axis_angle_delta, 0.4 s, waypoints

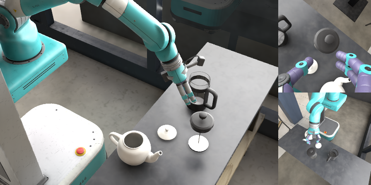R 198 -581 721, 11 -44 -89, -77 -60 20, 37, tips 0 -26 122, 10 25 123, -10 25 123. Camera -515 -892 1519, 57 40 -71, 56 -83 -2

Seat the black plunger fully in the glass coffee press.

position: -0.1 -2.5 -0.5; rotation: -0.08 -0.47 -0.88 16.1; gripper: 3.7; thumb: 0.0 0.0 0.0; index: 0.0 0.0 0.0; middle: 0.0 0.0 0.0
